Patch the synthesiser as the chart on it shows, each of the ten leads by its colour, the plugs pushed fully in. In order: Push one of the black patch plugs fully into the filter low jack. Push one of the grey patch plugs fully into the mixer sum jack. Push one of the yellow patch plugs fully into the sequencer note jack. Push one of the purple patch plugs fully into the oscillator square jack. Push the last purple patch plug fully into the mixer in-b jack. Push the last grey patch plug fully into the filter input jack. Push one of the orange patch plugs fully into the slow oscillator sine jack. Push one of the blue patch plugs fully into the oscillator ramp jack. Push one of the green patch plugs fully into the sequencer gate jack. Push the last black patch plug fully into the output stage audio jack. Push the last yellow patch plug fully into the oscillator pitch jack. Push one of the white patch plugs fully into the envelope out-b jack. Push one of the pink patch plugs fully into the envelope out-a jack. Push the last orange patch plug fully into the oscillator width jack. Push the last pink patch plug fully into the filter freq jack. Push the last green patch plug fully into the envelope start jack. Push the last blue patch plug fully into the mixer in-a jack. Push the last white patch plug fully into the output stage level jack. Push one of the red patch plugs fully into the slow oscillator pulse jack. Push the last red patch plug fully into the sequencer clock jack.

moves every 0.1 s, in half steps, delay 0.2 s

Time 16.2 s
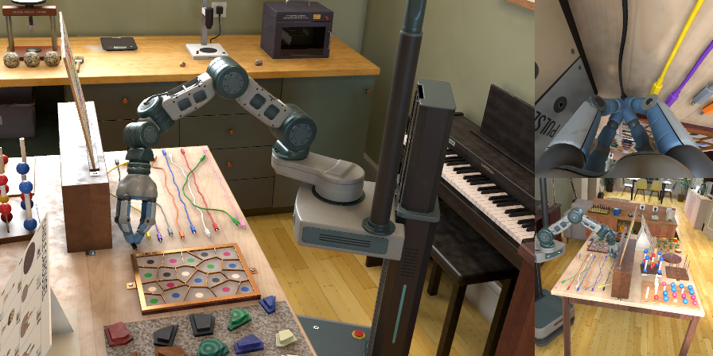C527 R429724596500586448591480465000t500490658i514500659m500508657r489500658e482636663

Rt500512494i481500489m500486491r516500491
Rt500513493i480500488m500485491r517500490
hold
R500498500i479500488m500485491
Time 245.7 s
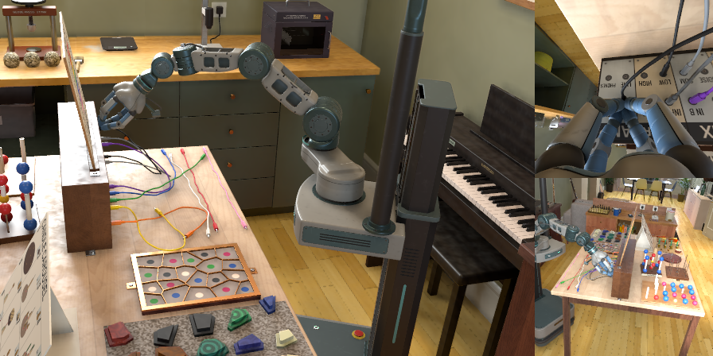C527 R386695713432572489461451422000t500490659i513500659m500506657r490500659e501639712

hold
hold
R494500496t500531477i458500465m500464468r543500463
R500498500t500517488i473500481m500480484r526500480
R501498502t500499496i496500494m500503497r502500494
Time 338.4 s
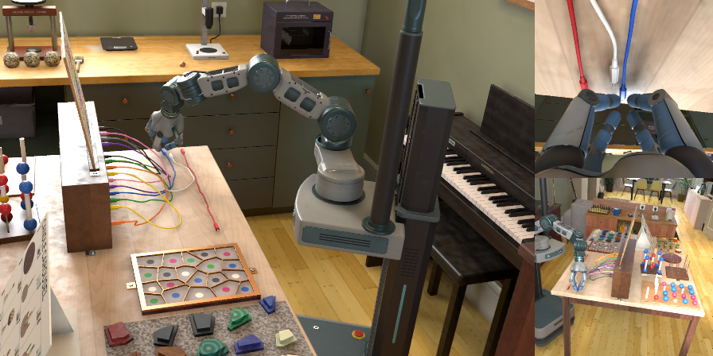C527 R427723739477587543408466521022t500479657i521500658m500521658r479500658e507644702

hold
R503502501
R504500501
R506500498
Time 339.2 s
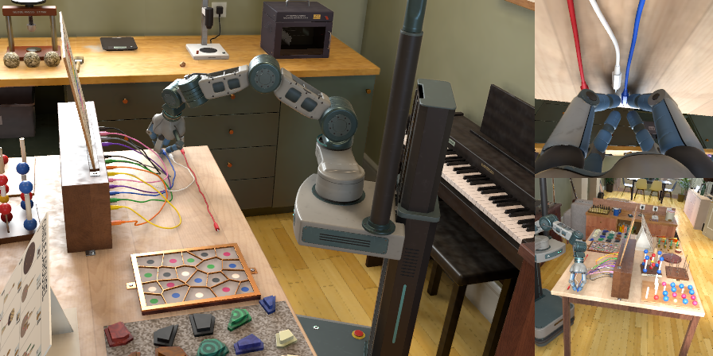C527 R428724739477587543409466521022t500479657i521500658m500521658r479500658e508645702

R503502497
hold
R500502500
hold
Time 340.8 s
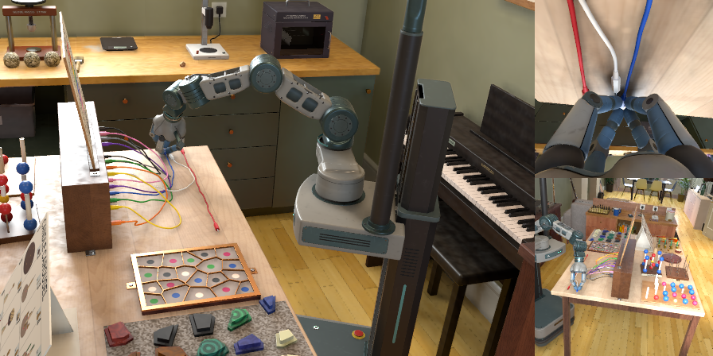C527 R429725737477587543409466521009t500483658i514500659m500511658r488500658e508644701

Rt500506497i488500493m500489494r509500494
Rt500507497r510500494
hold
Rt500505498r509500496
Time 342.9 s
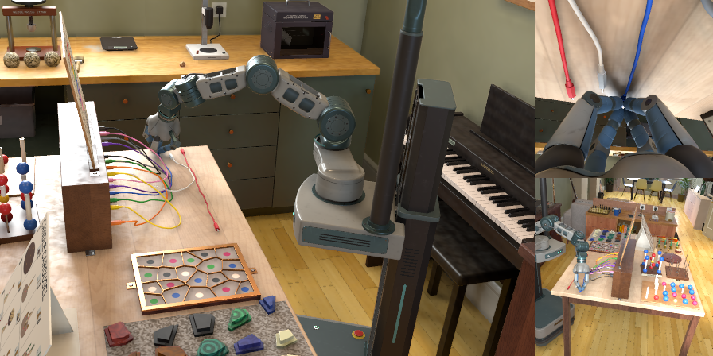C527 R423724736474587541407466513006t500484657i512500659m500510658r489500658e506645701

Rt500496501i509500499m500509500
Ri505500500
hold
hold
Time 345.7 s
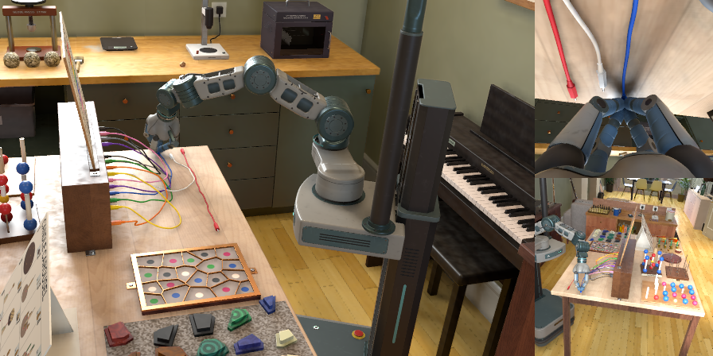C527 R423724737476588542408466519000t500490660i512500659m500508658r491500659e504645701

R513444495500488500500e535470503
R528434490500476500500e557460506
R537432485500466500500e573452509
R536440477500462500500t500518490i477500486m500479487r523500486e579456507
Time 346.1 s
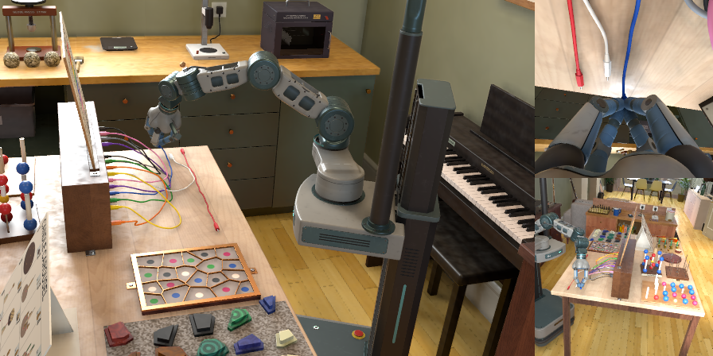C527 R425716736474587541407466514000t500490660i512500659m500509659r490500659e508641701

R529452469499460498500t500520488i474500484m500475484r527500483
R522462460499460498500t500523486i470500481m500472481r530500480
R518464455498462501500t500525485i467500478m500469478r533500477
R515468452498462501500t500527483i464500475m500467475r536500474
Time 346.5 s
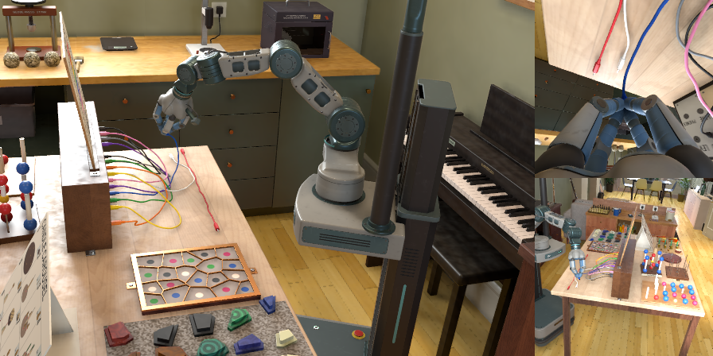C527 R432704731464587533407466489000t500490660i512500659m500509659r491500659e523632702

R512470449499460498500t500529481i462500471m500464472r538500470
R509472448499460498500
R508474449500460500500
R507474447498462501500t500527483i465500475m500467476r535500474
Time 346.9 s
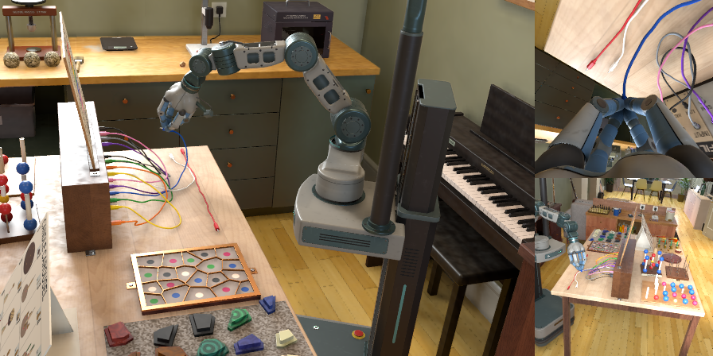C527 R435697721456587521414466463000t500490660i512500659m500508658r491500659e533626702

R502476444497462499500t500521487i472500482m500475483r528500482
R494478441499460498500
R484480436500460500500t500520488i474500483m500476484r526500483
R467484429498462501500t500518490i477500486m500479487r523500486e471514497
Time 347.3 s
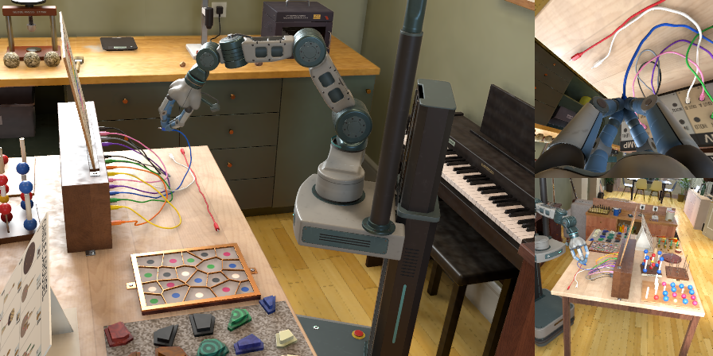C527 R436691709452587508428466440000t500490660i512500659m500508658r491500659e538623702

R448492425500464500500t500517491i479500488m500481489r521500488
R429504425500470500500t500518490i477500486m500479487r523500486
R416514430500476500500t500517491i479500488m500481488r521500487
R411522438498482501500t500518490i477500487m500479487r523500486
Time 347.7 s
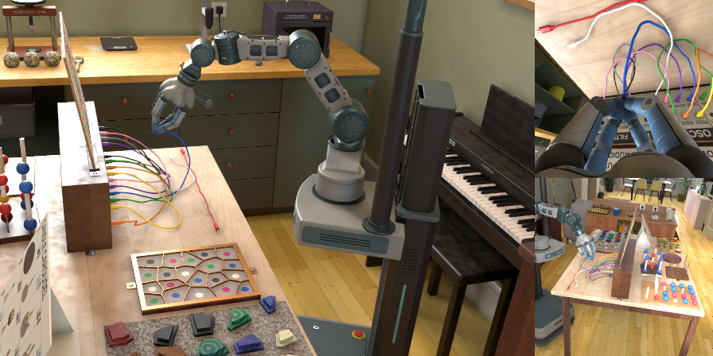C527 R430688694452588495447466422000t500490660i512500659m500509659r490500659e532625701

R409528447498488501500t500520488i474500484m500476484r527500483
R424528463500494500500t500523486i470500481m500472481r530500480
R443524477501498502500t500525484i467500477m500469478r533500476
R464512489t500527482i464500474m500467475r536500473
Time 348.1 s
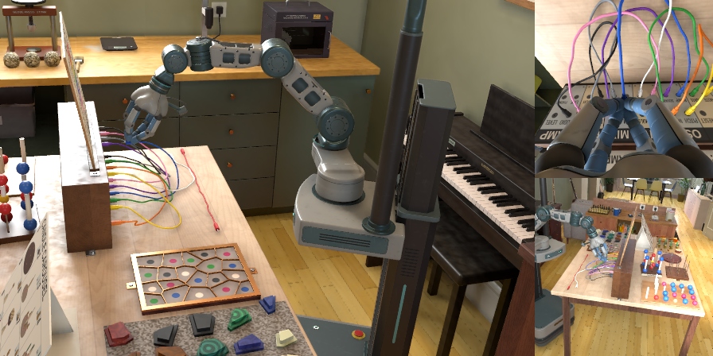C527 R411692680454588487459466415000t500490660i512500659m500509658r490500659e512632698

R480504496t500529481i462500471m500464472r538500470
R489500498t500524485i468500478m500471479r532500478
R497500499t500518490i476500486m500479487r524500486
Rt500517491i479500488m500481489r521500488
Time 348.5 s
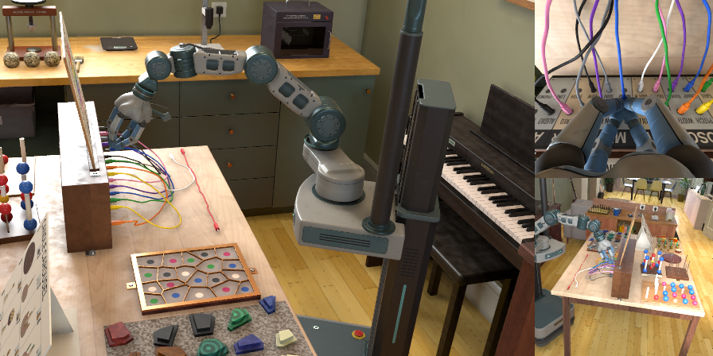C527 R402695676454588487460466415000t500490660i512500659m500508658r491500659e503636696

Rr521500487
hold
R497500499499506498500
R493500498499510498500
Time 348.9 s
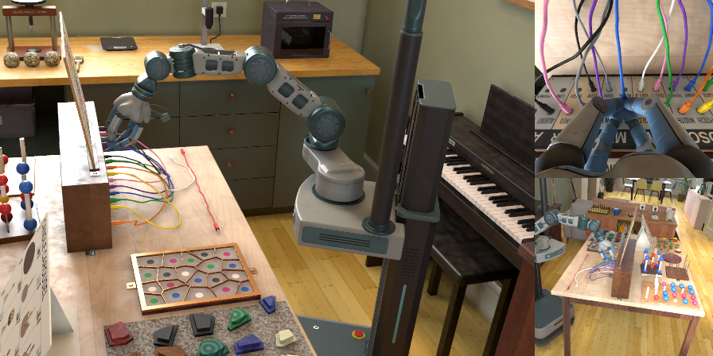C527 R402695676454588487460466415000t500490660i513500659m500509659r490500660e503637696

R490500497501508497500
R491500499
R490500497
R491500499
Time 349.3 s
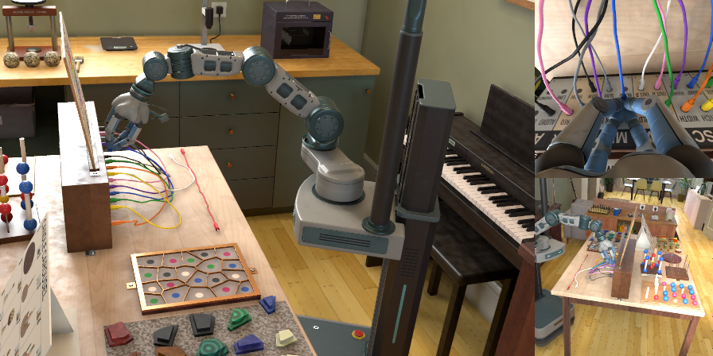C527 R401695676454588489455467417000t500490660i513500659m500509659r490500659e502637694

R496500499
hold
R499500498
hold
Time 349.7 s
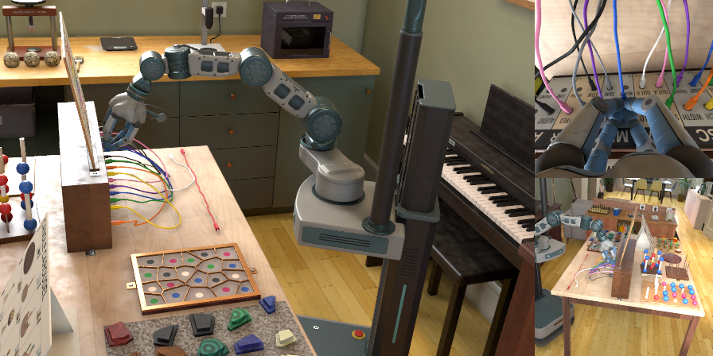C527 R399695676454588490455467417000t500490660i513500659m500509659r490500659e500637694

hold
Rt500518490i476500486m500479487r524500486
R498500501t500520489i475500485m500477485r526500484
hold
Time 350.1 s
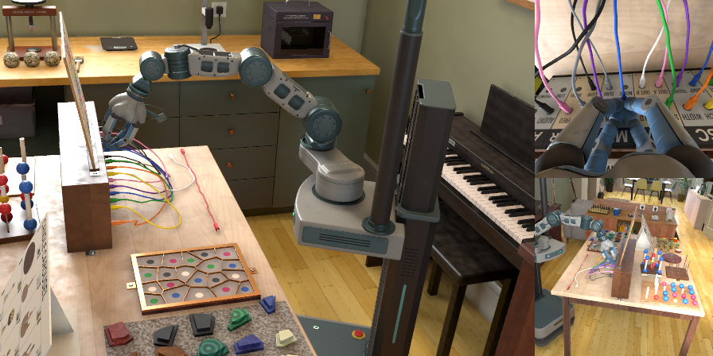C527 R399695676454588490455467417000t500490660i513500659m500509659r490500659e500638694

R497500499i474500484
Rm500477485e500510500
R497500499t500520488
R497500499499500503500
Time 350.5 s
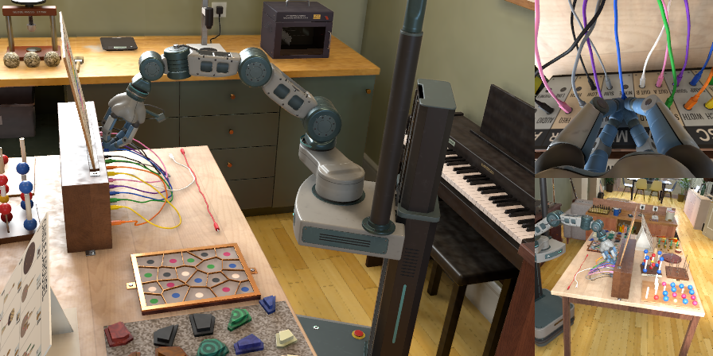C527 R399695675454588490455467417000t500490660i513500659m500508658r490500659e500638694

R495498498497500510500
R497500499495500521500
R499500498492500532500
R499500498492500537500
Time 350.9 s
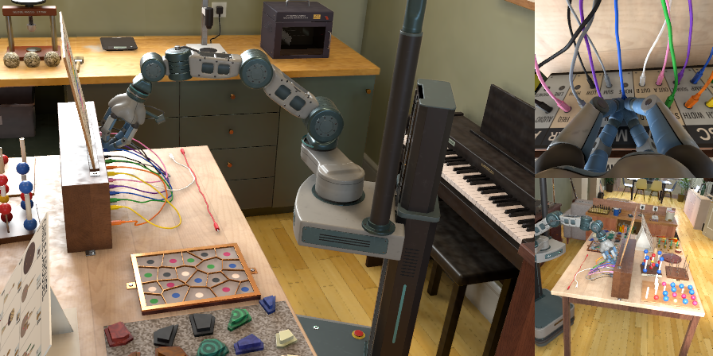C527 R398695675450586489456464418000t500490660i513500659m500508658r490500659e501639694

R497500497492498537500
R492502496494498525500t500523486i470500480m500472481r530500479
R490500497t500526483i466500476m500469477r534500475
R483498495499500498500t500529481i462500472m500465473r538500471
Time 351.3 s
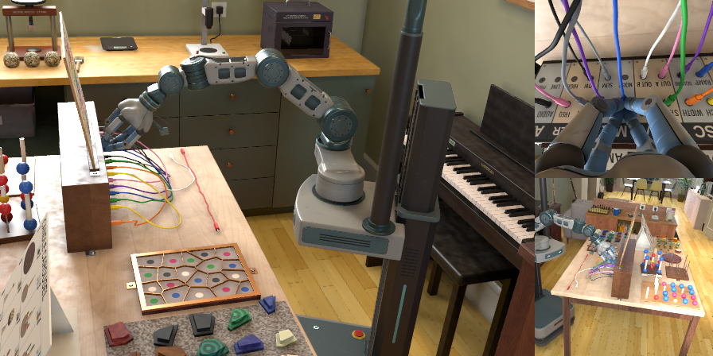C527 R398695675431571484467450420000t500490660i513500659m500508658r490500659e512638696

R483498493502500493500t500531479i459500468m500462469r541500467
R485498495502500495500t500534475i456500463m500459464r544500462
Rt500535474i454500461m500458462r545500460
R488500496499500503500
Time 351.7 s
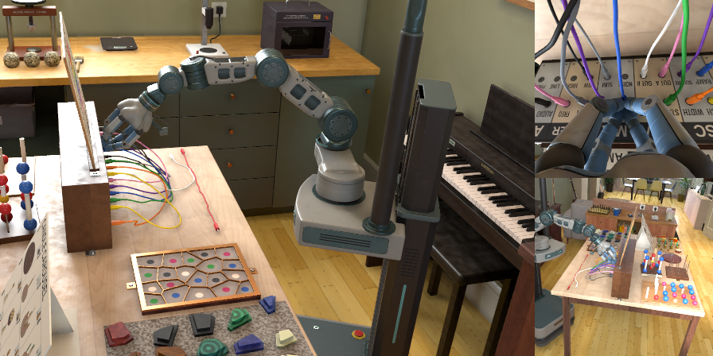C527 R397695675433572485466451420000t500490660i513500659m500508658r491500659e511638696

hold
Rt500534475i455500462m500459464r545500461
R493500498t500525482i465500473m500469475r534500473
R500502500t500505494i487500490m500492492r510500490
R501502502t500491499i505500498m500510499r492500498
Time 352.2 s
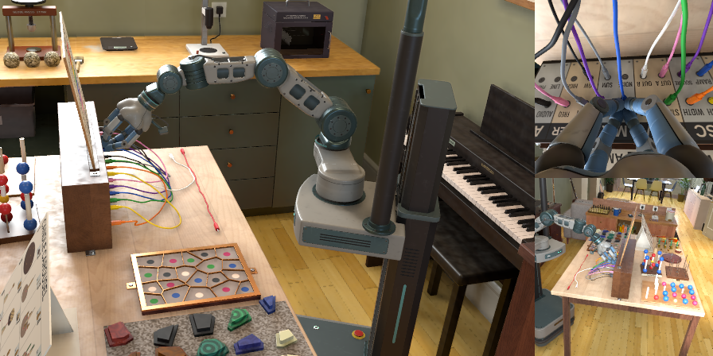C527 R397695675433573485466451420000t500490660i513500659m500507658r491500659e511638696

R503502503t500491498i507500499m500511500r490500499
R508502504499496504500t500491499i508500499
R510504505499492509500i507500500m500507502r494500501
R511504507497492510500t500499500i503500500
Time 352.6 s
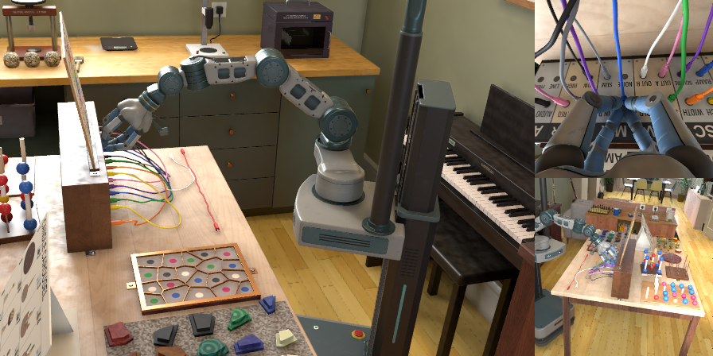C527 R397695675432572484467451420014t500482657i517500657m500515656r484500657e512638696

R511504507497494510500i500500501m500502500
R507502502498496507500t500502501
R504500499499496503500
R502500499498498501500i499500500
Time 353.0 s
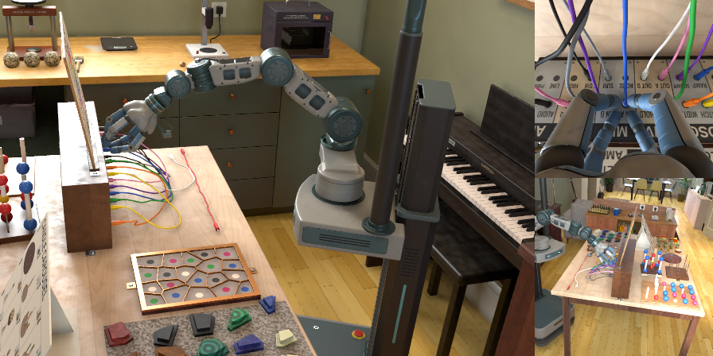C527 R399696676428566480475447419021t500479657i521500657m500520658r480500658e516638699

hold
hold
hold
Rt500506500i494500500m500496501r505500500
